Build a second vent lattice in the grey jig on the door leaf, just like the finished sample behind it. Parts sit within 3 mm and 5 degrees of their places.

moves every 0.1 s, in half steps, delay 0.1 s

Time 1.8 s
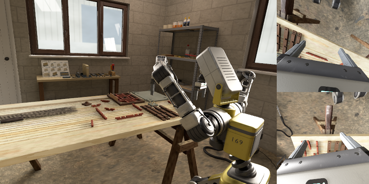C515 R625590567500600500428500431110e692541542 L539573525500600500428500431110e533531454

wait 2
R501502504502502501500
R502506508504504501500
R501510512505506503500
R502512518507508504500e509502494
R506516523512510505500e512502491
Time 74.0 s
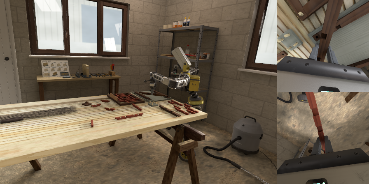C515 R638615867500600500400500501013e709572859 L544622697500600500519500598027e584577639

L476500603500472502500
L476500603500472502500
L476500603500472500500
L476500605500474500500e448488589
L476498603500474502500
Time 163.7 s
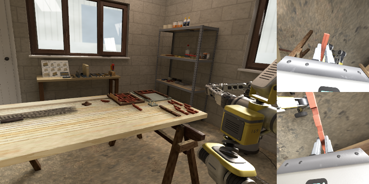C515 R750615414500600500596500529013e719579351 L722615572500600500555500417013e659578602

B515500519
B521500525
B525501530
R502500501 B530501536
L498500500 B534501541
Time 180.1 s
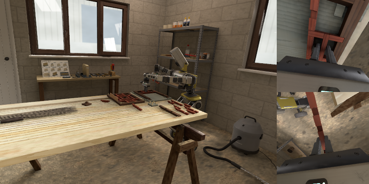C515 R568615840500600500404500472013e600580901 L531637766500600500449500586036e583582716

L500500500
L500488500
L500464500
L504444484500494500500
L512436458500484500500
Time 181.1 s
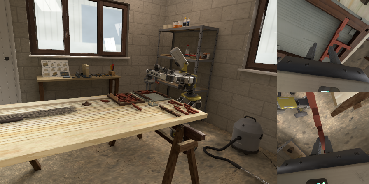C515 R568615839500600500404500472013e600580901 L538622745499600501430499572040e588575696

L533502399500470498500
L531500400500472498500
L531500400500472498500
L531500402500470498500
L533502401500470500500
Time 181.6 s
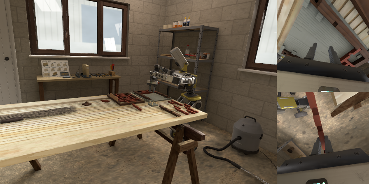C515 R568615840500600500404500472013e600580901 L547622718500600500413500550040e601576675

L533500399500472500500
L531500400500472498500
L531500402500470498500
L531500400498470500500
L533500399498472500500e560494469
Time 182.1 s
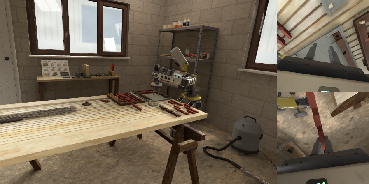C515 R568615840500600500404500472013e600580901 L556622691500600501403500524040e618577661

L533500401500472498500
L531500400500470500500
L531500400500470500500
L531500400500472500500
L531500402498472499500
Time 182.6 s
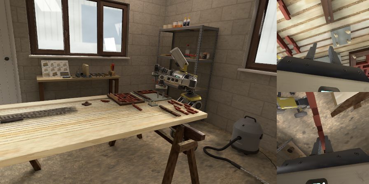C515 R568615840500600500404500472013e599580901 L564622664500600501400500497040e634577654

L533500399498470499500
L533500399500470500500
L531502400500470500500
L531504402498472500500
L531510402498472500500
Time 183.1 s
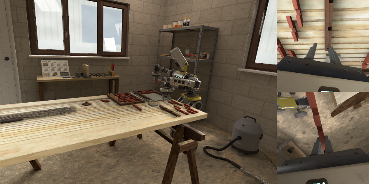C515 R568615840500600500404500472013e599580901 L574623634500600500406500467040e643579651

L532516404500472500500e502496500
L527518417500474500500
L519516442498482500500
L508514467498490499500
L503506487
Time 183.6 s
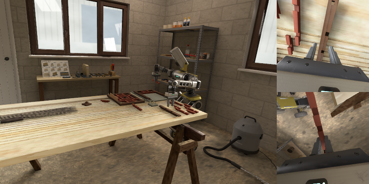C515 R568615839500600500404500472013e600579901 L581627616500600501414500450040e643578651

hold
hold
hold
hold
L496520507
L491540515
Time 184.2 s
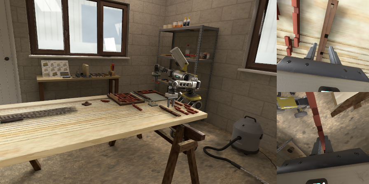C515 R568615840500600500404500472013e600579901 L581627615500600500414500449040e642579651

L493548512
L498544507
L499534502
L500524500
L500512500
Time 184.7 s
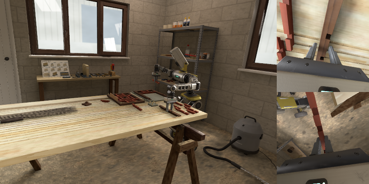C515 R568615840500600500404500472013e600579901 L579638617501600500414500449040e643582651

hold
hold
L500500500500500502460
hold
hold
hold
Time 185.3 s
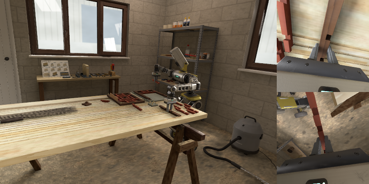C515 R568615840500600500404500472013e600579901 L579639617500600500414500449027e643583651

L500496500
L500476500
L499452502500504500500
L497432521500518500500
L493426547500536500500
L492444574500546500500
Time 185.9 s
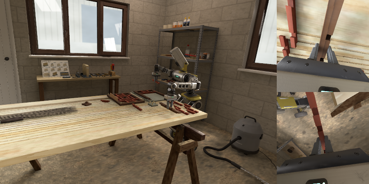C515 R568615839500600500404500472013e600579901 L579631619500600500411500454027e644580651

L490470591500548498500
L488490600500550498500
L487496604502550500500
L487500604502550500500
L487502604502550500500e488492503
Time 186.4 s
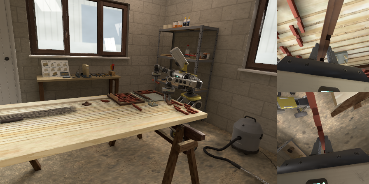C515 R568615840500600500404500472013e600579901 L576622643500600499400500498027e647579651

L487502604502552500500
L487500604502550500500
L487500604500550500500
L487500604500550500500
L487502604502550500500
